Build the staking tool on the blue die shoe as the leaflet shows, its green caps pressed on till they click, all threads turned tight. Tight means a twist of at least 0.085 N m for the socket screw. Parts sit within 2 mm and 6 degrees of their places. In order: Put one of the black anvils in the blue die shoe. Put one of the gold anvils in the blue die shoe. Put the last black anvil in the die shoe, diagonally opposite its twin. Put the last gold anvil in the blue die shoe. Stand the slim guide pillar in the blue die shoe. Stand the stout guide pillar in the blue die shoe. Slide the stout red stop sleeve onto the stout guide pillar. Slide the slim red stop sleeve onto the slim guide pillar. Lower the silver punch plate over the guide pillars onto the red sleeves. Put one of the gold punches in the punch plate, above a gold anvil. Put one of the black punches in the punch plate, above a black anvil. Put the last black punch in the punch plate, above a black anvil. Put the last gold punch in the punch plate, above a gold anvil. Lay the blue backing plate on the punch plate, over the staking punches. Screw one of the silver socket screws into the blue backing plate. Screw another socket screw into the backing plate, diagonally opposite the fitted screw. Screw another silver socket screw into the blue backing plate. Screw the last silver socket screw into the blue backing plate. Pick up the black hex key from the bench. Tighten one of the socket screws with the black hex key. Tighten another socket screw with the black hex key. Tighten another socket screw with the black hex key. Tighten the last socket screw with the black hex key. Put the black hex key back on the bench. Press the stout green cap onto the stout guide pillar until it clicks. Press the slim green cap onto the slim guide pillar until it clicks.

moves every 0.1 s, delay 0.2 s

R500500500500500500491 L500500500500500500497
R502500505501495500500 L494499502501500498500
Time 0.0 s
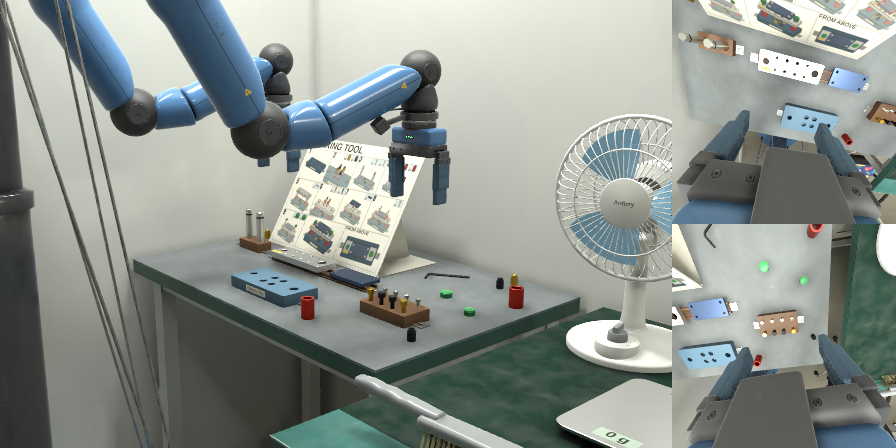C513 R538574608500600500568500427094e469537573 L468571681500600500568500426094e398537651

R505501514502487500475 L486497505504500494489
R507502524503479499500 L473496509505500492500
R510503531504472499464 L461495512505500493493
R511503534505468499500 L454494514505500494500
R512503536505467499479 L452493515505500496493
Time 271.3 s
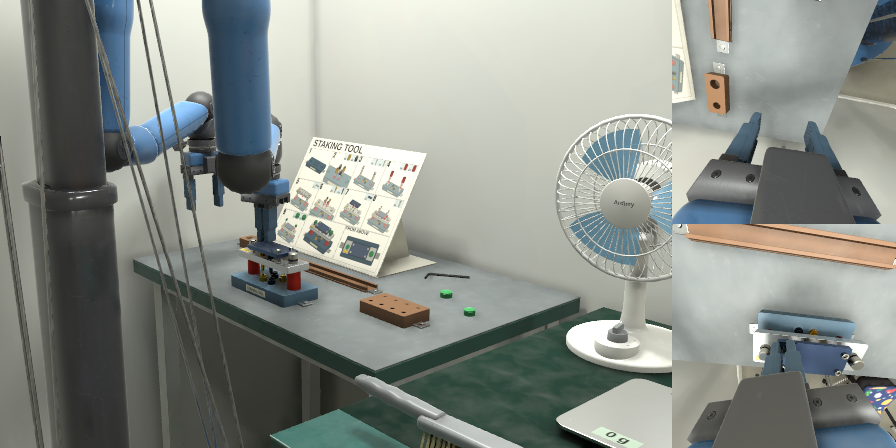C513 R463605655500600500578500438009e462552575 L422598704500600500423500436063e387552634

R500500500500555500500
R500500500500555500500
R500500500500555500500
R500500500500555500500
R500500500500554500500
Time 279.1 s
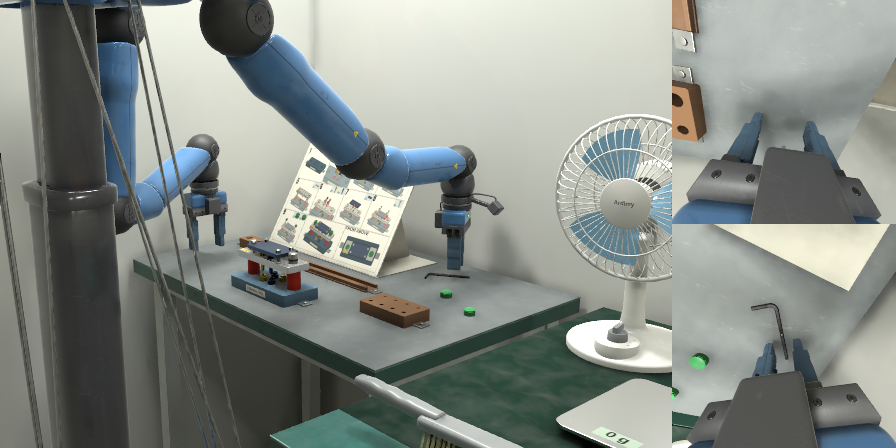C513 R566625669500600500531500595027e511553612 L422622704500600500423500436060e388584635

R500507500
R499506500
hold
hold
R500501499500500500474
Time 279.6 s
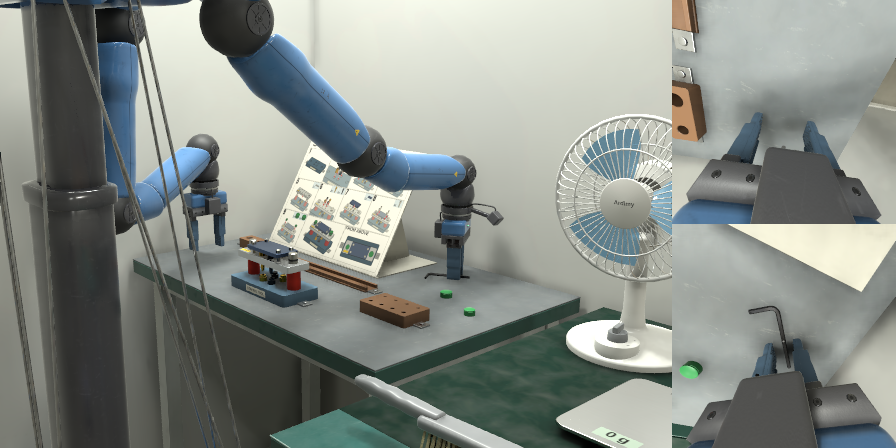C513 R565630668500600500531500595027e511552613 L422622704500600500423500436060e388584635

hold
hold
R500501501500500500500
hold
hold
R500501500
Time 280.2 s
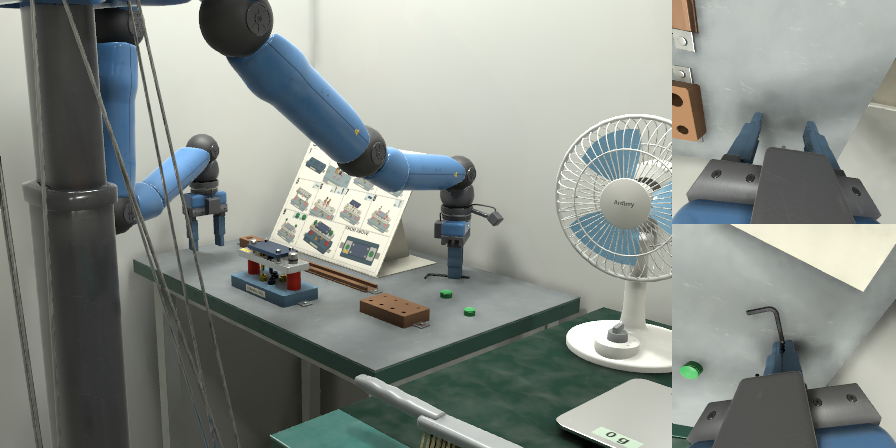C513 R565630668500600500531500595005e511551613 L422622704500600500423500436060e388584635

hold
hold
R500499500 L500498500
R500494500e500493500 L500493500e500493500
R500487500e500485500 L500486500e500485500
R500479500e500480500 L500480500e500480500
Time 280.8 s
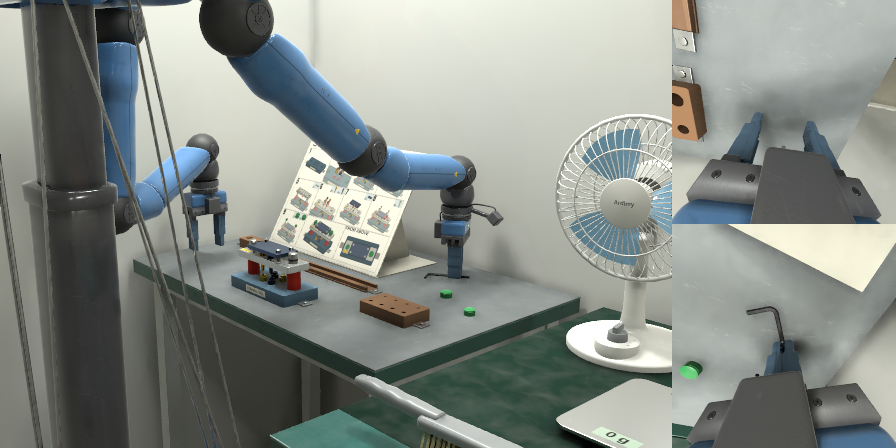C513 R565630668500600500531500595005e511551613 L422621704500600500423500436060e388584635

R499474499e499481499 L500476499e500479501
R499473499e499481499 L500474499e500479501
R500477500e500480500 L500477500e500479500
R500479500e500479500 L500479500e500480500
R500479500e500479500 L500480500e500480500
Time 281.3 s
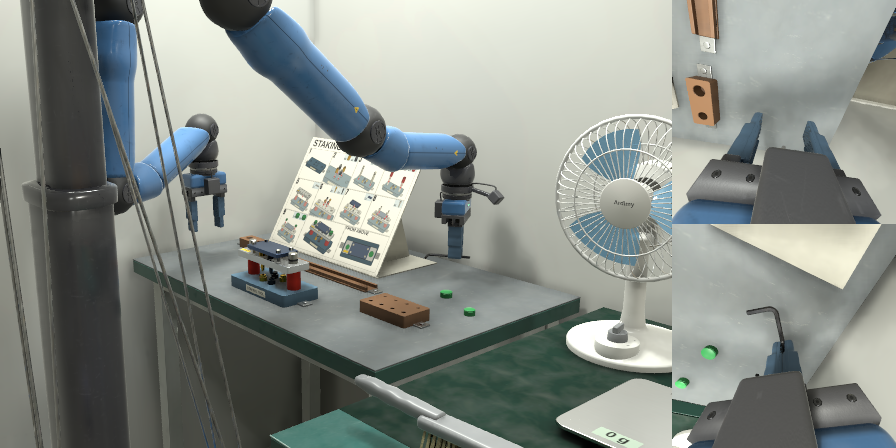C513 R565619668500600500531500595005e511542612 L422610704500600500423500436060e388574635

R500480500e501479500 L500480500e500479500
R500480500e501478501 L499480500e500479500
R500479500e500479500 L499479500e500479500
R500479500e500480500 L500479500e500480500
R500480499e500480500 L500481500e500480500
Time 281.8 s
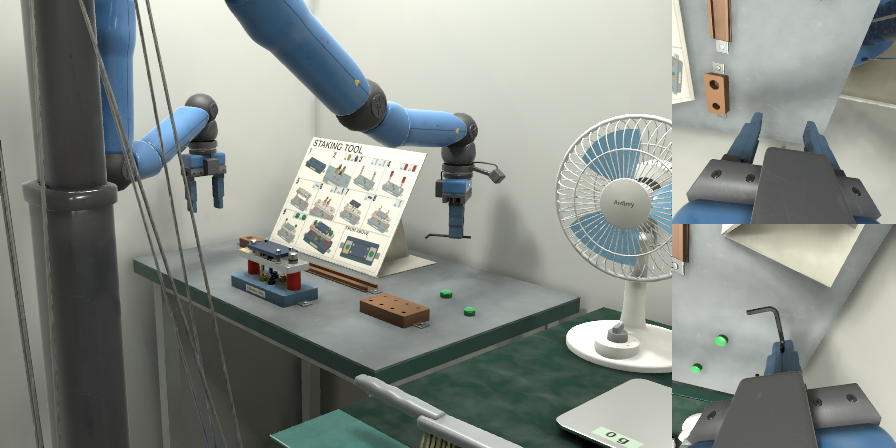C513 R565606668500600500531500595005e511530613 L422598704500600500423500436060e388563636

R500485500e501477501 L500485500e499479498
R500492500e502483502 L500492500e499486498
hold
hold
L500499500
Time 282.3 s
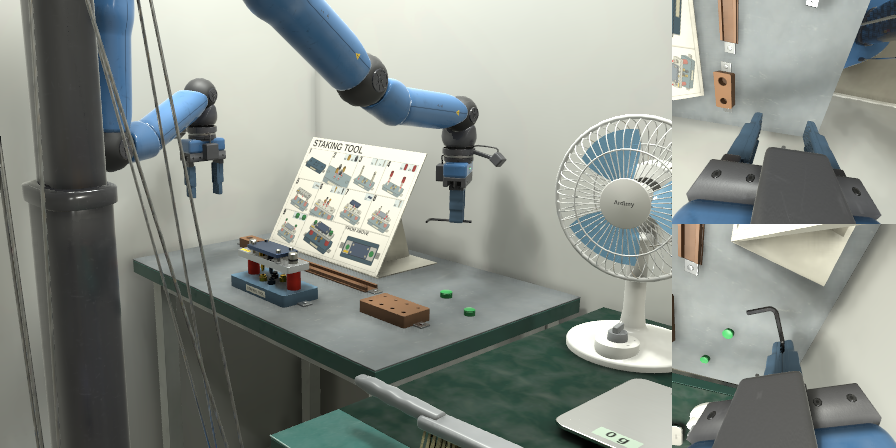C513 R565599668500600500531500595005e512519613 L422590704500600500423500436060e388552635

hold
L500499500500500500497
R499494499 L505499496500497500500
R498486499 L514499490499493499500
R492483499503498500500 L522498484498489498500
R483485497508494501500 L527497481497486497500
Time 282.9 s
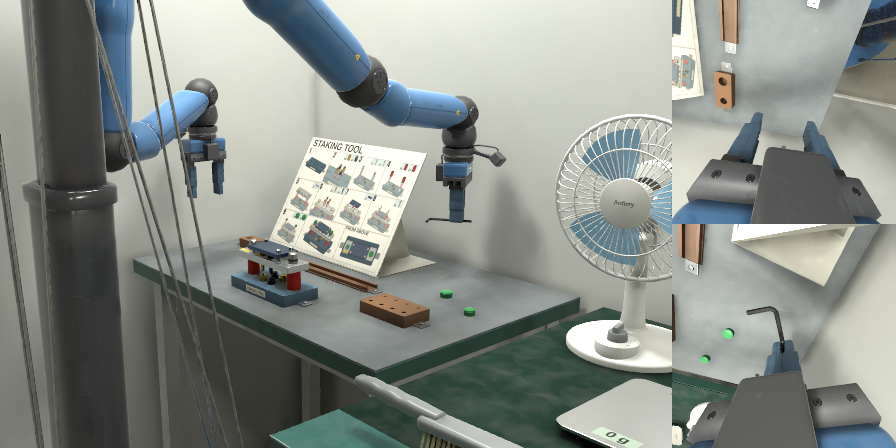C513 R565598668500600500531500595005e511520612 L423590704500600500424500436060e388552635

R477487495512491501500 L530497479496484496483
R469490494516489501500 L536496476494482495500
R458495492520486502500 L542495471490478494500
R451499490524483502500 L546495467487476495492
R448498490525482502500 L549495465484475496500
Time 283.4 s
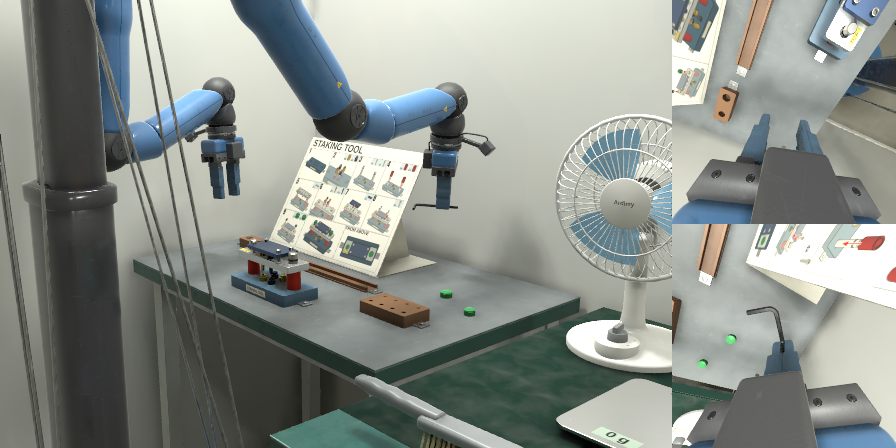C513 R558590667499599514521487597005e500536600 L437589694505600496442499419040e386553637

R447497490526482503500 L550495465481475498491
R446496489526481503500 L549494465480476501500
R447496489525482502500 L549494465480477505500
R449496489525483502500 L548494465480479509500
R457496490521485502500 L547494466481480509500
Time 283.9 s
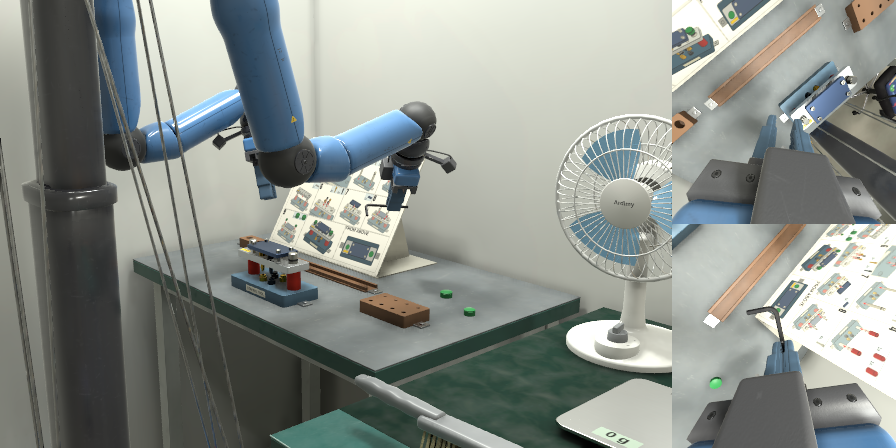C513 R527588661483581557490441580005e478551576 L465587674517594471488473404023e393553645

R469497493516489501500 L547494467483479507500
R482498496510494501500 L542494472487481504500
R492499498 L531495480491485502500
L519497488495491500500
L508499495498496500500
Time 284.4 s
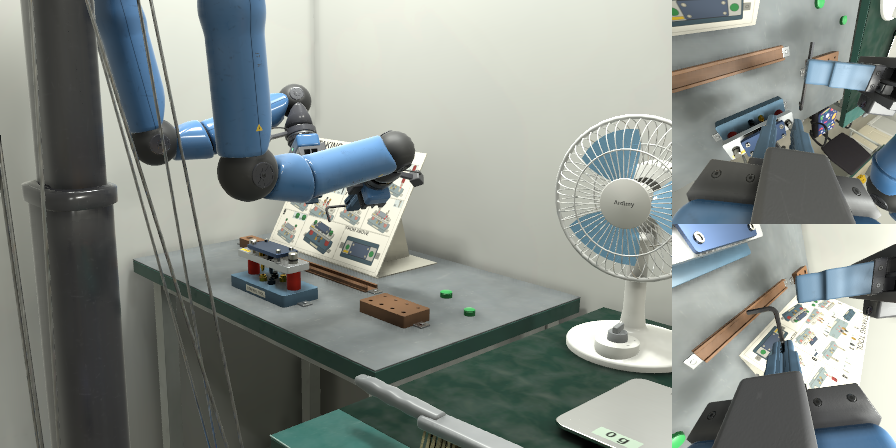C513 R507587657466558574476418553005e464553564 L490584656520584450528446420023e408552652

R500500500
hold
hold
hold
L502506496499500499500
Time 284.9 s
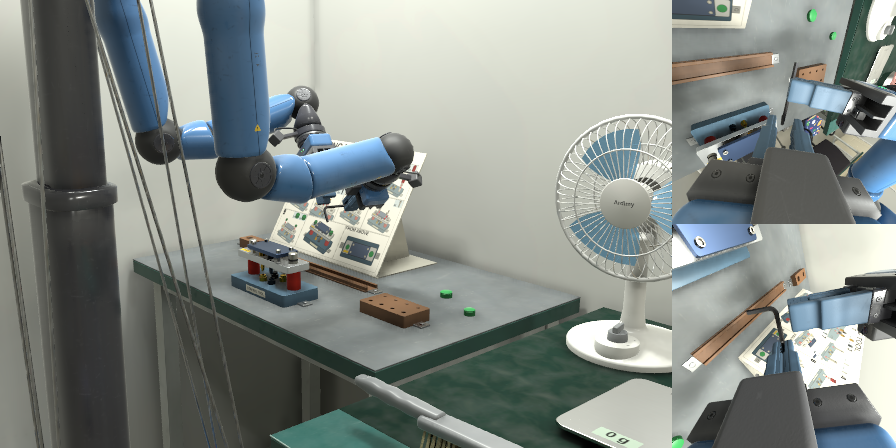C513 R507587656466557574476418552005e464553564 L495583653523582448535443426023e410551652

L503512492499500498500
L503515490499500498500
L502513491499500498500
L501508494499500499500
hold
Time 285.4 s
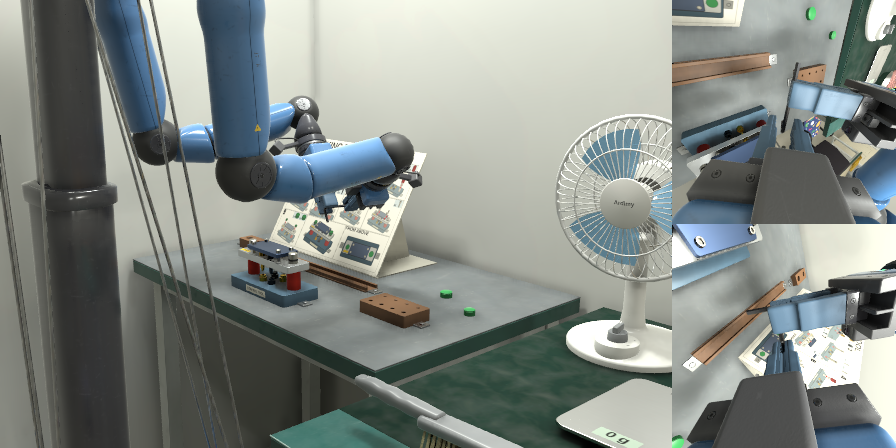C513 R507587656466557574476418552005e464553564 L496588650525581447534441427023e408552651

hold
L500499500500500500477
hold
hold
hold
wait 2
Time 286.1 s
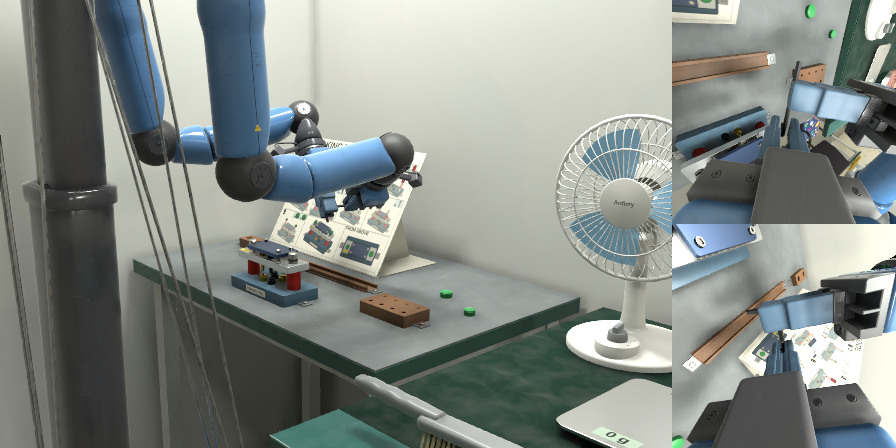C513 R507587656466557574476418552005e464553564 L496590648526580446533440427014e408552651

hold
hold
R500500500500499500516
hold
hold
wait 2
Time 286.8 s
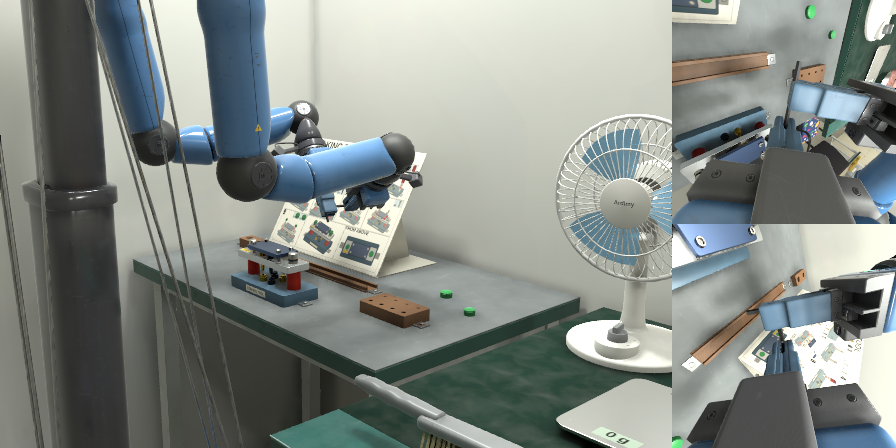C513 R507587656465557574476418552005e464553564 L497590648526580446534440427004e407552651

hold
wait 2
R503494493
R507488485
R511482476 L500500500
R513477470 L499500500500498501500
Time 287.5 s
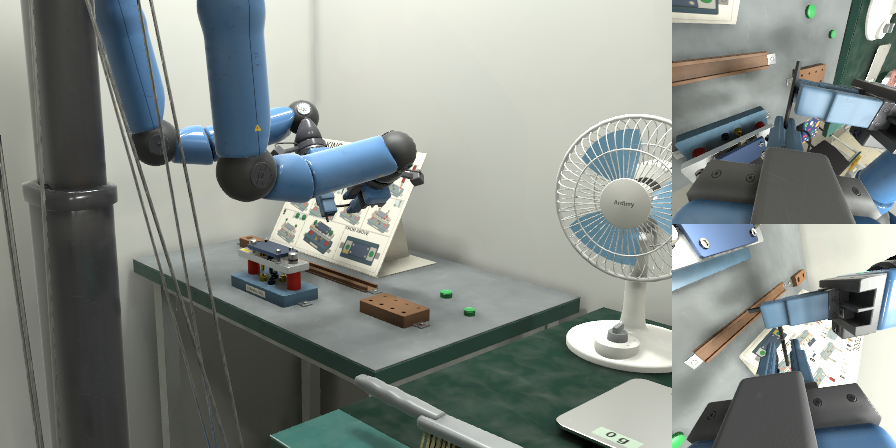C513 R508585654465557574475418552021e464553564 L496590648526580446533440427004e408552651

R512479473 L494499500499488504500
R508486481 L488499500499476508500
R504493491 L480500501498464512500
R500497498 L475500502498455515500
L472499502498451517500
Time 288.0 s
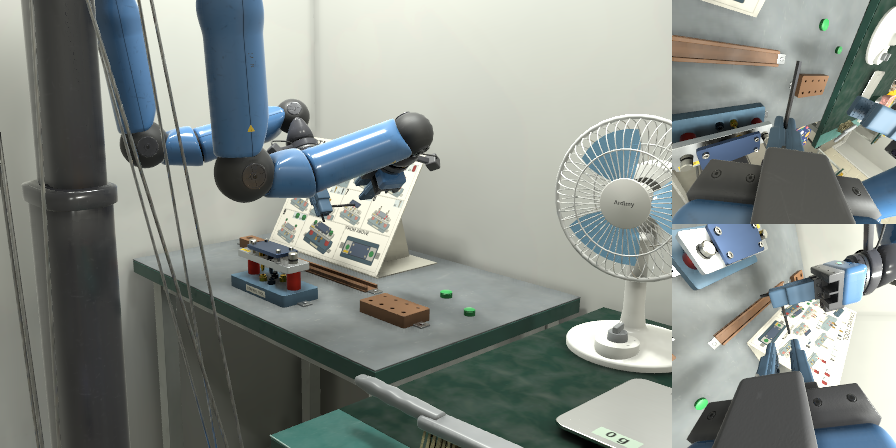C513 R514576642465557574476418552021e463553563 L493590649532582453556444439004e402552648

L472499502497450517500
L472500502497450517500
L471500502497450517500
L470500501497450517500
L469500501497450517500
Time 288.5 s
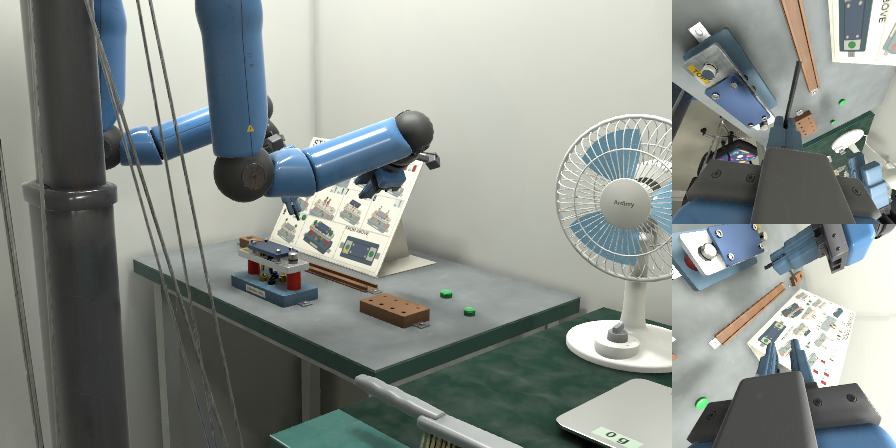C513 R513575642465557574475418552021e463553563 L479589650536591479593465509004e383552642

L468499501497450518500
L468500500497451518500
L470505499498454516500
L474510498498460514500
L485517498499476509500
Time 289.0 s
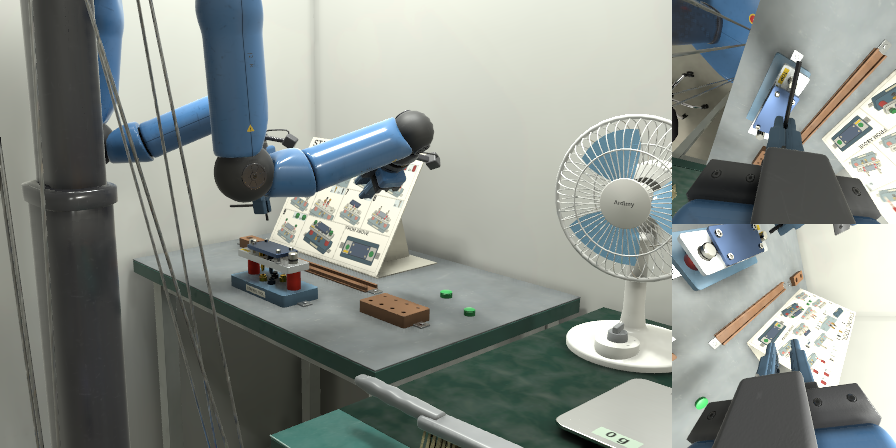C513 R514575642465557574475418552021e463553563 L460589650510599500544495590004e377552643

L495521499
L499515500
hold
hold
hold
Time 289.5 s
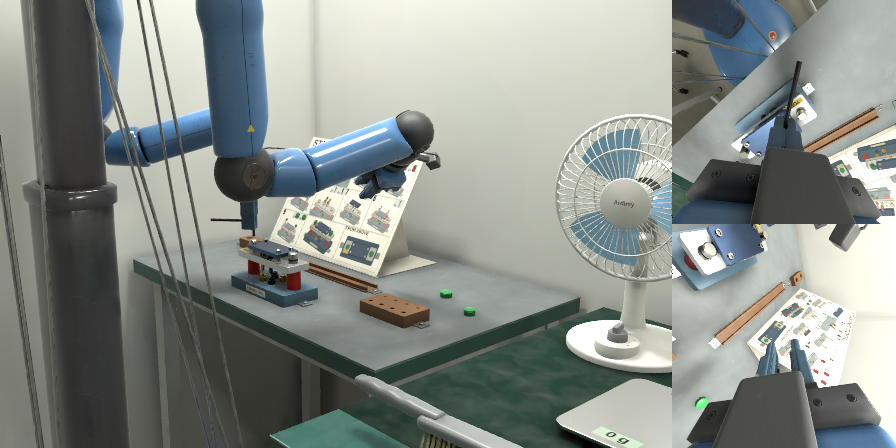C513 R514575642465557574475418552021e463553563 L454597650499600501517499599004e376552643

L500504500499500500500
L500509500
L500509500
L500506500500501499500
L500503501500506499500
L500502501500510500500
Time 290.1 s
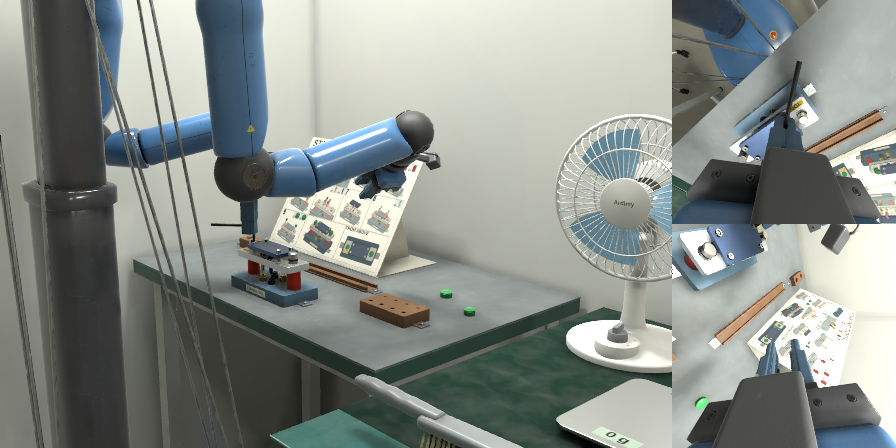C513 R514575642465557574475418552021e463553563 L454600650499600500517500599004e376551643

L500502500500507500500
L500502500
hold
hold
L501502501500520501500
